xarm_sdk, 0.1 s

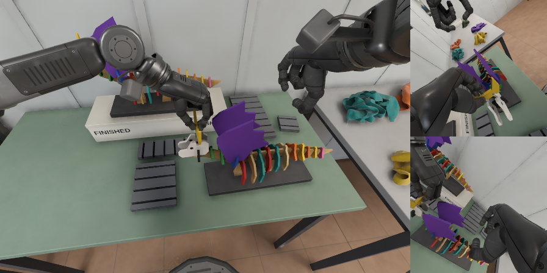R 356 -217 1169, 6 0 -100, 100 7 6, 18, tips 17 24 106, 17 70 108, 6 44 74, -10 40 66, -21 39 59. L 409 -37 1068, -5 -9 -100, -1 100 -9, 1, tips 16 -39 124, 23 -55 125, 6 -55 125, -10 -43 56, -22 -42 51. Base. Head -8 47. Camera 84 -12 1399, 65 -9 -75, -14 -99 0
right.set_servo_cartesian([356.1, -217.5, 1168.8, 176.4, 0.2, 94.3])
right.set_gripper_position(163)
right.move_thumb(17.1, 23.7, 106.4)
right.move_index(16.8, 70.3, 107.9)
right.move_middle(6.5, 43.9, 74.1)
right.move_ring(-9.8, 40.4, 66.0)
right.move_little(-20.9, 39.5, 59.5)
left.set_servo_cartesian([408.7, -37.0, 1068.4, -175.0, -2.7, -179.8])
left.set_gripper_position(8)
left.move_thumb(15.9, -39.1, 124.2)
left.move_index(23.0, -55.3, 125.2)
left.move_middle(6.1, -54.6, 125.0)
left.move_ring(-10.1, -42.7, 55.6)
left.move_little(-22.1, -41.9, 50.7)
base.move(0.0, 0.0, 0.0)
head.move(-7.9, 47.3)

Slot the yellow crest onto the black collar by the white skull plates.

right.set_servo_cartesian([355.6, -215.5, 1168.6, 176.4, 0.2, 94.3])
right.set_gripper_position(167)
right.move_thumb(17.2, 23.7, 106.4)
right.move_index(16.6, 70.3, 107.8)
right.move_middle(6.5, 43.9, 74.2)
right.move_little(-20.6, 39.5, 59.6)
left.set_servo_cartesian([409.1, -35.0, 1068.4, -175.0, -2.7, -179.8])
left.set_gripper_position(0)
left.move_thumb(18.5, -55.1, 118.2)
left.move_index(22.1, -46.1, 122.1)
left.move_middle(5.2, -47.0, 121.7)
left.move_ring(-10.3, -42.9, 55.4)
left.move_little(-21.7, -41.9, 50.6)
base.move(0.0, 0.1, 0.0)
head.move(-8.0, 47.4)
